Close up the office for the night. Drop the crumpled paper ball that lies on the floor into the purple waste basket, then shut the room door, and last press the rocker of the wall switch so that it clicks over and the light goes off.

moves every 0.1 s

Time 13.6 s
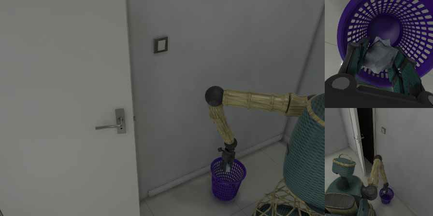C535 R622885608500600500585500553049e578716582

R521522512e504531506
R511513506e502516503
Re501505501
hold
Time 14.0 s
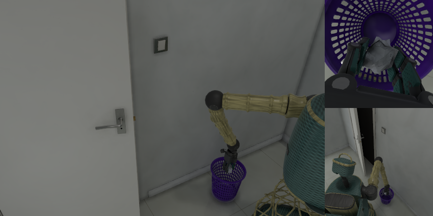C535 R626889611500600500585500553049e580724584

hold
R500500500500500500539
hold
hold
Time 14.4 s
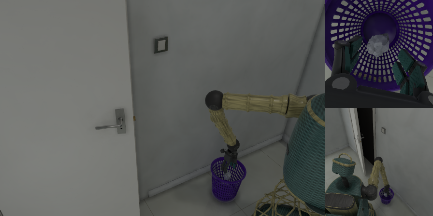C535 R626889611500600500585500553086e580724584

hold
hold
hold
hold
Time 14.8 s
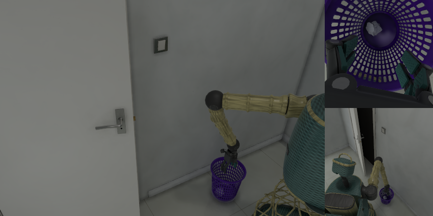C535 R626889611500600500585500553088e580724584

hold
hold
hold
hold
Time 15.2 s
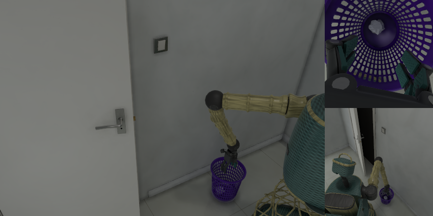C535 R626889611500600500585500553088e580724584

hold
hold
hold
hold
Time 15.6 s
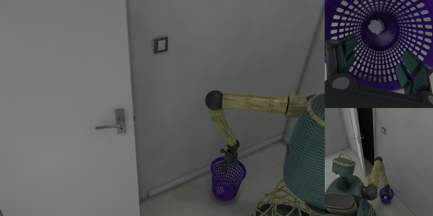C535 R626889611500600500585500553088e580724584

R490488492502500503500
R480475485504499506500
R472467479505498508500e485476448
R468465476506498509460e487475441
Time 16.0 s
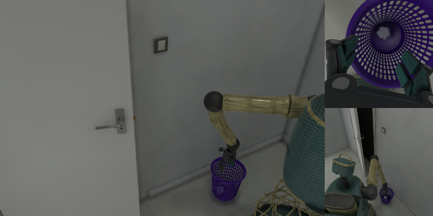C535 R617879604490599506583505555088e575717570

R465465474506498510460
R464465474506498510460e497462472
R463468473506498510460e501458490
R462470473506498511460e502459493
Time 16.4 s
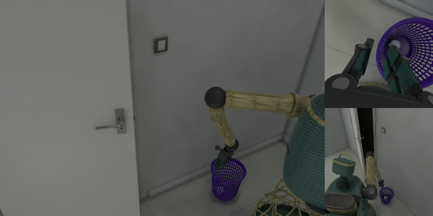C535 R601864592475596515581512558021e574701555

R461471470506498511468e503463491
R461472470505498510500e504465493
R460474471505498510500e505468497
R461473471505498510500e506470500
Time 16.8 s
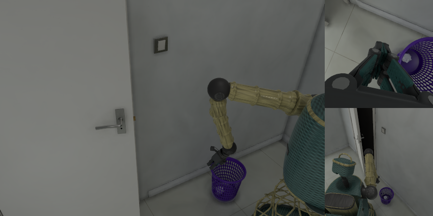C535 R584851579460589522577519562000e575686551

R461473471506498510500e506472503
R461473471506498511500e506476509
R460473471505498511500e507481514
R460472472505498511500e506482507
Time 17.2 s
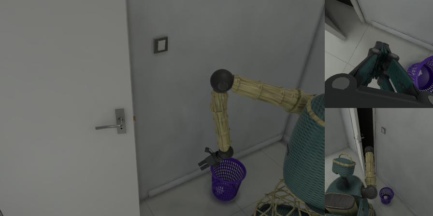C535 R567839566447580528572525565000e578675554

R461472472506497510500e505485502
R461472471506497510500e504488504
R461472471506498511500e503490499
R461471472506498511500e502492498
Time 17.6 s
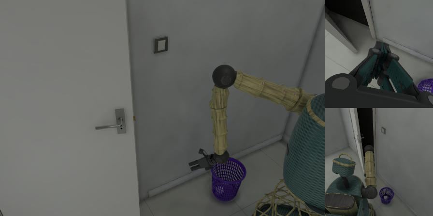C535 R550827553434568533565529570000e580669553

R461471471506498511500e502493497
R461472472505498510500e501497499
R461472472505497510500e501498499
R461470472506497511500e500500501
